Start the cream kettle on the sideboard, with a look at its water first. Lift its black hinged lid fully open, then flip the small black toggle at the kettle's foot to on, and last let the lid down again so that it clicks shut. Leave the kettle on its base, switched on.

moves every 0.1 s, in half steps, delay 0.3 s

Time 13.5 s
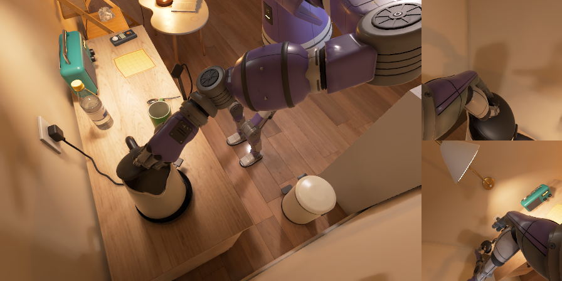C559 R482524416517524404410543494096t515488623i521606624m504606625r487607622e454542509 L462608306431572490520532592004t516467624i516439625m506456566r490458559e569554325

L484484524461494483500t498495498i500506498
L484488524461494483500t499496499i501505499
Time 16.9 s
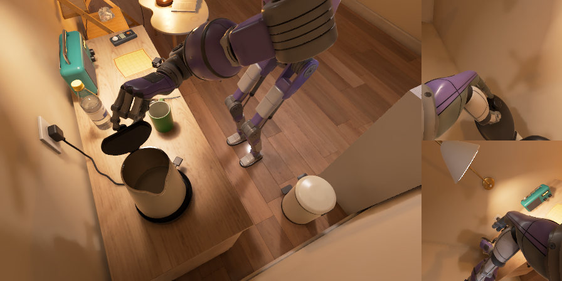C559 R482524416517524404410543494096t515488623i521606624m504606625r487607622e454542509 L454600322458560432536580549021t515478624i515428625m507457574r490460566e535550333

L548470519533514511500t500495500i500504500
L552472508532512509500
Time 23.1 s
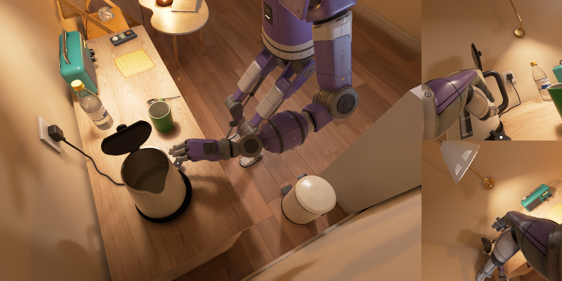C559 R482524416517524404410543494096t515488623i521606624m504606625r487607622e454542509 L473649330419558504556576532007t515469624i515438625m507457574r490460566e592628361

L503400537483464499500e501508513
L499400535483464499500e478514506
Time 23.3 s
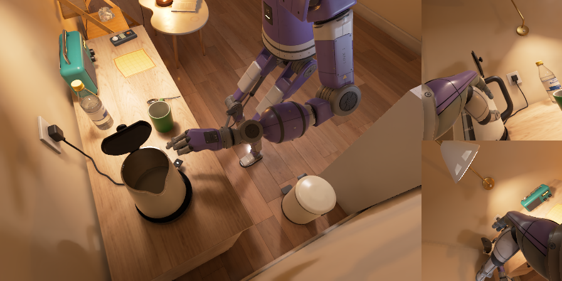C559 R482524416517524404410543494096t515488623i521606624m504606625r487607622e454542509 L474642332420559491553578534019t515477624i515429625m507457574r490460566e595628364

L495402531483464499500e453522507
L485402526483464499500e423530509
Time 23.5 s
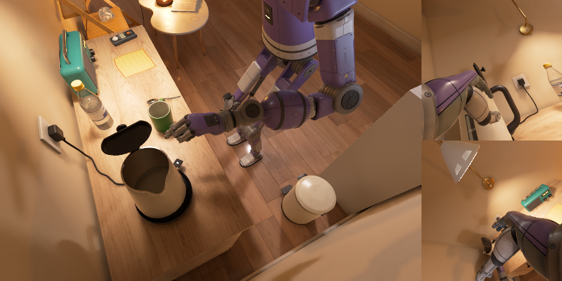C559 R482524416517524404410543494096t515488623i521606624m504606625r487607622e454542509 L474631336422558478549580536021t515478624i515428625m507457574r490460566e597629366

L473404518482464497500e394532513
L456414501482464497500e367528515
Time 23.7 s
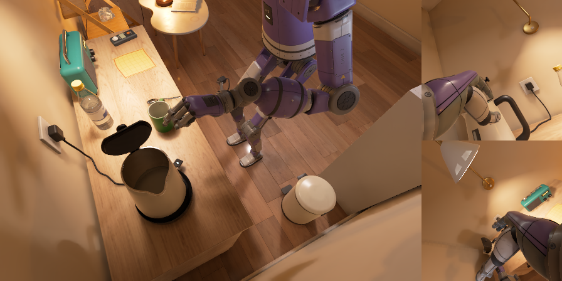C559 R482524416517524404410543494096t515488623i521606624m504606625r487607622e454542509 L474621339426557464545582536021t515479624i515428625m507457574r490460566e596630367

L442428485482464497500e357518516
L430454463482462497500e363504516
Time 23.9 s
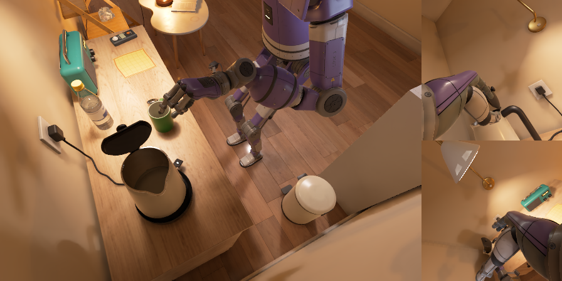C559 R482524416517524404410543494096t515488623i521606624m504606625r487607622e454542509 L473610341432555452541584537021t515479624i515428625m507457574r490460566e588633368

L428480448483464499500e388494515
L443500449483466499500
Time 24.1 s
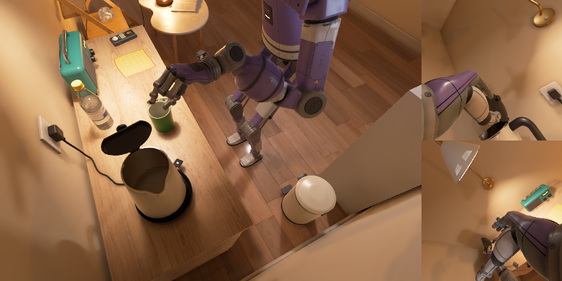C559 R482524416517524404410543494096t515488623i521606624m504606625r487607622e454542509 L468602340439552440537586537021t515479624i515428625m507457574r490460566e575636369

L462514459486472499500
L474520461492482499500
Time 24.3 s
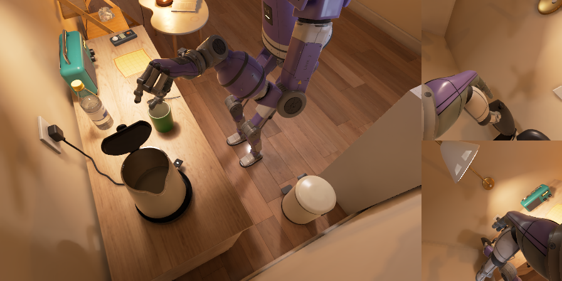C559 R482524416517524404410543495096t515488623i521606624m504606625r487607622e454542509 L461597335449548429533587536021t515479624i515428625m507457574r490460566e561637371

L480522459
L485518465
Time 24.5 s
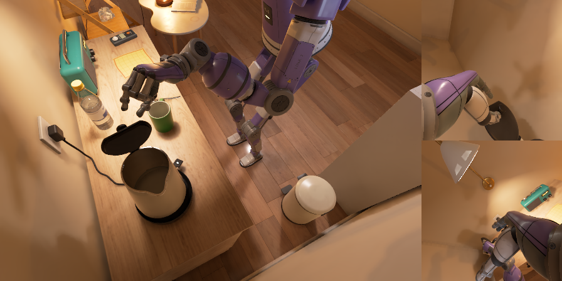C559 R482524416517524404410543495096t515488623i521606624m504606625r487607622e454542509 L456598330458544421529589534021t515479624i515428625m507457574r490460566e551636372

L490514477
L495508488
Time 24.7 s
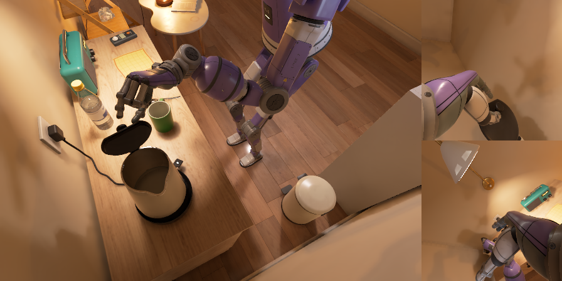C559 R482524416517524404410543494096t515488623i521606624m504606625r487607622e454542509 L454600326462542418527590534021t515479624i515428625m507457574r490460566e547635373

hold
hold
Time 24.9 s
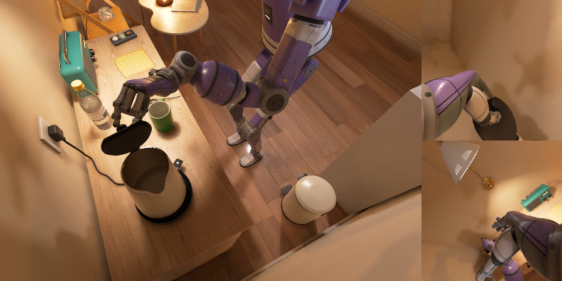C559 R482524416517524404410543494096t515488623i521606624m504606625r487607622e454542509 L452601322462542418527590534021t515479624i515428625m507457574r490460566e547634372

Lt500498500i500502500
Lt500495500i500504500
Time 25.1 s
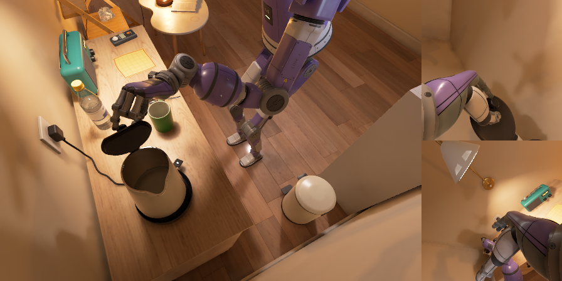C559 R482524416517524404410543494096t515488623i521606624m504606625r487607622e454542509 L452602321462542418527590534021t515479624i515428625m507457574r490460566e547634372

Li500504500
Li500504500
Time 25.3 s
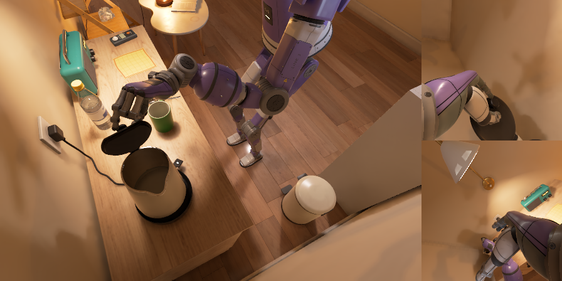C559 R482524416517524404410543494096t515488623i521606624m504606625r487607622e454542509 L452602321462542418527590534021t515479624i515428625m507457574r490460566e547634372

Lt500497500i500504500
Li500504500
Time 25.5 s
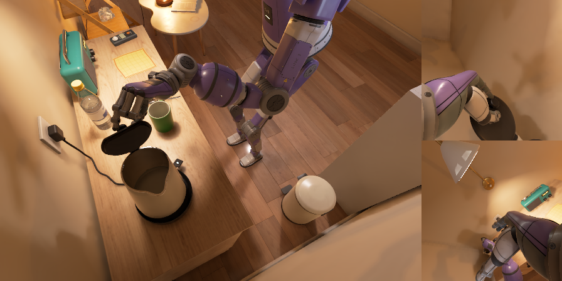C559 R482524416517524404410543494096t515488623i521606624m504606625r487607622e454542509 L452602321462542418527590534017t515476624i515430625m507457574r490460566e547634372

Lt500497500i500504500
Lt500497500i500505500
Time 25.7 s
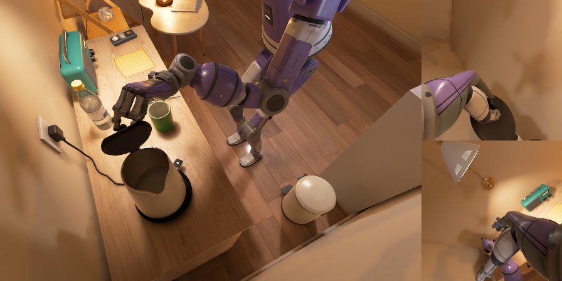C559 R482524416517524404410543494096t515488623i521606624m504606625r487607622e454542509 L452602321462542418527590534014t515474624i515433625m507457574r490460566e547634372

Li500499500
Lt500497501i500499500
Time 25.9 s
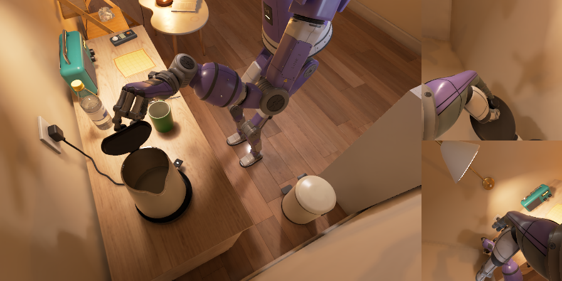C559 R482524416517524404410543494096t515488623i521606624m504606625r487607622e454542509 L452602321462542418527590534012t515472624i515434625m507457574r490460566e547634372

Lt500497500
Lt500496500
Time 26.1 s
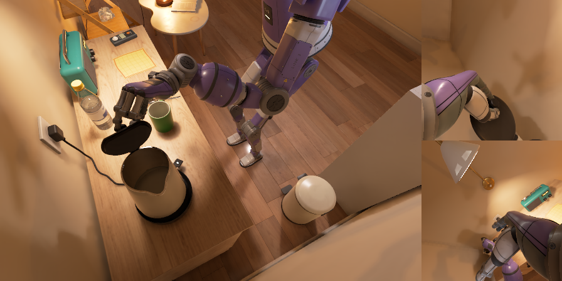C559 R482524416517524404410543494096t515488623i521606624m504606625r487607622e454542509 L452602321462542418527590534010t515471624i515435626m507457574r490460566e547634372

Lt500497499i500504499
Lt501493498i501509498m500500498r500499498
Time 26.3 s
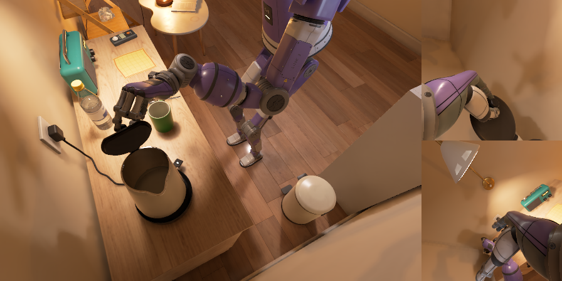C559 R482524416517524404410543494096t515488623i521606624m504606625r487607622e454542509 L452602321462542418527590534010t515470625i515434626m507457574r490460566e547634372

Lt501495498i501507498m500500497r500500497
Lt501494499m500500497r500500497
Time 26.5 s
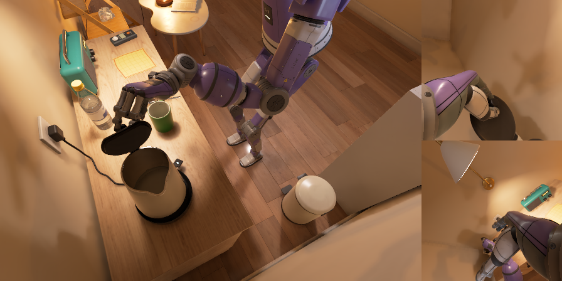C559 R482524416517524404410543494096t515488623i521606624m504606625r487607622e454542509 L452602321462542418527590534009t515469625i515434626m507457574r490460566e547634372

Lt500494499m500500497r500500497
Lm500500497r500500497
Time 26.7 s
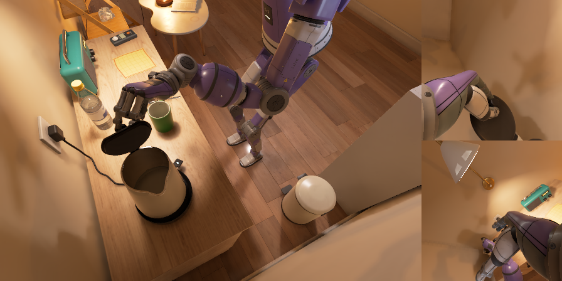C559 R482524416517524404410543494096t515488623i521606624m504606625r487607622e454542509 L452602321462542418527590534007t515468624i515436625m507456573r490459565e547634372

Lt500494498i501506499m500500497
Li501505499m500500497r500499498
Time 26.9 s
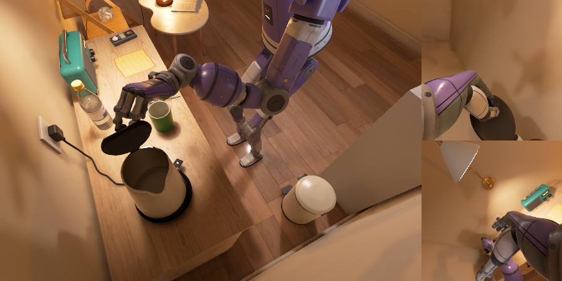C559 R482524416517524404410543494096t515488623i521606624m504606625r487607622e454542509 L452602321462542418527590534007t515468624i515436625m507456571r490460563e547634372

hold
L500498500501500502500r500499499
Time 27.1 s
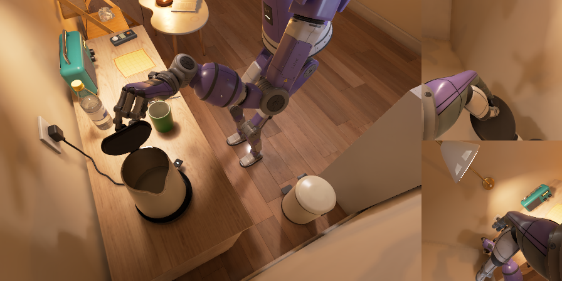C559 R482524416517524404410543494096t515488623i521606624m504606625r487607622e454542509 L452602321462542418527590534007t515468624i515436625m507456569r490460561e547634372

L503496495508500503500
L508496488518500508500
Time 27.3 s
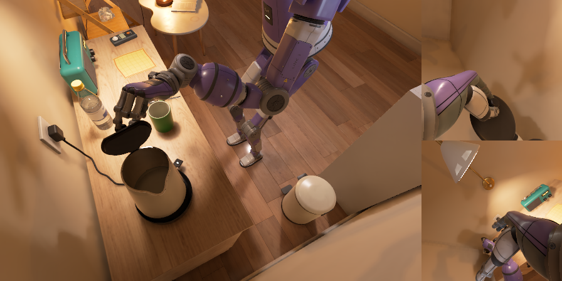C559 R482524416517524404410543494096t515488623i521606624m504606625r487607622e454542509 L452602321462542418527590534007t515468624i516436625m507456567r490459560e547634372

L513494481529502512500
L516496476534502515500
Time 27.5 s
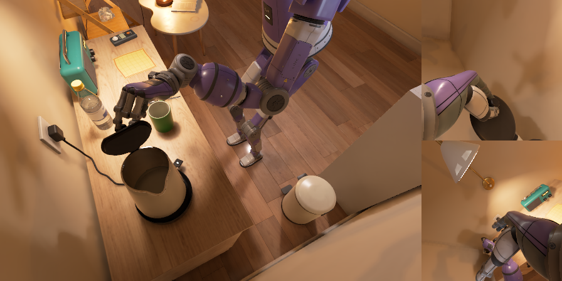C559 R482524416517524404410543494096t515488623i521606624m504606625r487607622e454542509 L452602321462543418527590535007t515468624i516437625m507456567r490458559e547634372

L519498473537502515500e498496494
L519500473539502517500t499493498i500504499m500499499r500500499e499494493
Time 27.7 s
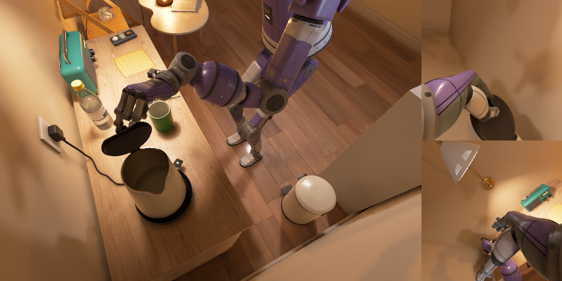C559 R482524416517524404410543494096t515488623i521606624m504606625r487607622e454542509 L453602320460548422524588541006t516468624i516438625m507456567r490458559e546634372

L517502474537504515500t499494499i500503499e499496493
L516506476536504517500e499498496
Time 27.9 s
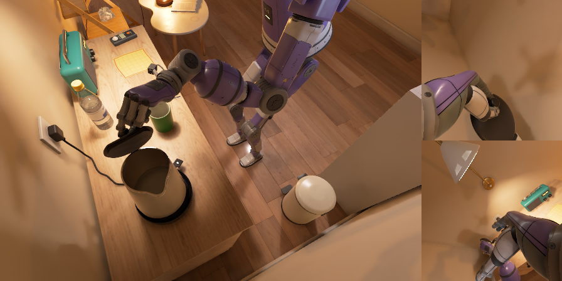C559 R482524416517524404410543494096t515488623i521606624m504606625r487607622e454542509 L454602317456555429519583552006t516468624i516438625m507456566r490458559e546634372

L517508474536504517500
L516508476536504517500
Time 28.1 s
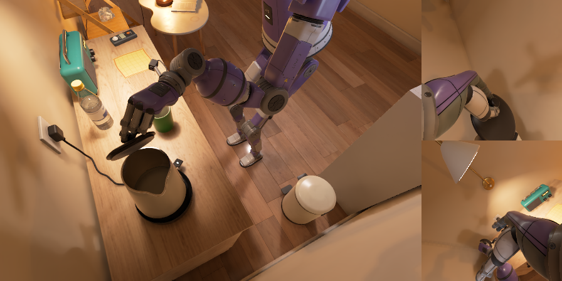C559 R482524416517524404410543494096t515488623i521606624m504606625r487607622e454542509 L456602315452562437515576563006t516468624i516438625m507456566r490458559e546634371

L516512476536506517500
L514514477536506517500
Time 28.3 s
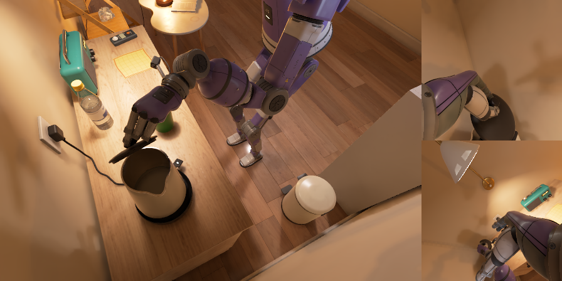C559 R482524416517524404410543494096t515488623i521606624m504606625r487607622e454542509 L458603313447566446512568572006t516467624i515438625m507455566r490458558e546633371

L516518476537506518500
L514518477537506518500
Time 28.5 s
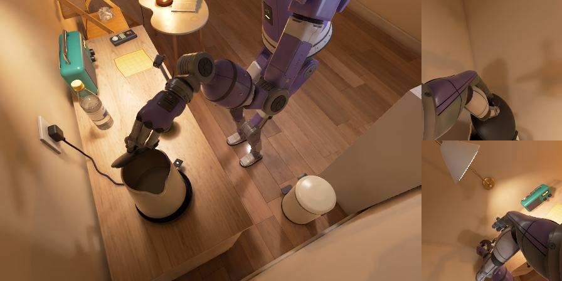C559 R482524416517524404410543494096t515488623i521606624m504606625r487607622e454542509 L459604311442569456509559580006t516467624i515438625m507455566r490458558e546633371

L513520478534508518500
L511522480534508518500
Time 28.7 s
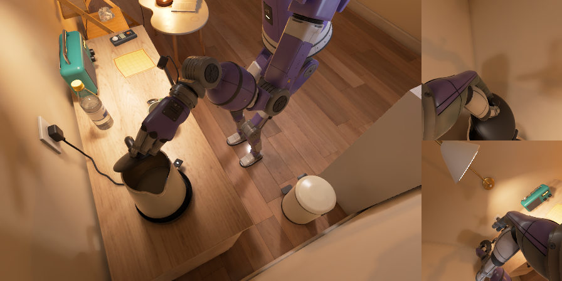C559 R482524416517524404410543494096t515488623i521606624m504606625r487607622e454542509 L460606309437570467508548587006t516467624i515438625m507455566r490458558e546633370

L511524482534508518500
L510526484534508518500t498495498
